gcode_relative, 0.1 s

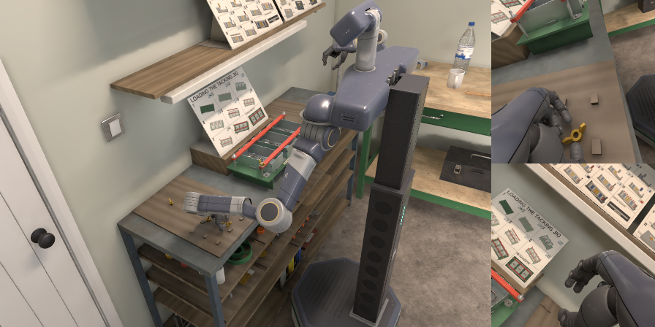R 330 -428 399, 47 12 -88, 85 23 48, 30, tips 15 24 125, 24 69 125, 6 69 125, -10 40 66, -21 40 59. L 388 367 20, -23 -9 -97, -37 93 0, 17, tips 17 -24 106, 17 -69 107, 6 -43 75, -10 -40 66, -22 -39 59. Base. Camera -337 1158 1038, 50 -65 -57, -82 -56 -7

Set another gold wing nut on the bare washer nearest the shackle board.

T1 G91 G1 X0.0 Y0.0 Z0.0 A0.0 B0.0 C0.0 S30.2
T2 G91 G1 X-0.1 Y-0.7 Z-5.1 A0.0 B0.0 C0.0 S17.5
